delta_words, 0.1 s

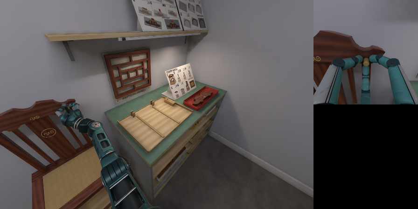R -520 386 492, -69 -2 72, 62 50 61, 21, tips 0 -18 152, 17 10 152, -16 9 152. Base. Head 67 36. Camera 607, 0 59 81, 100 0 0

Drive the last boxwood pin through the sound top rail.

R right 0 open 5t500497500i501500500m498501500 B500500500 E499500
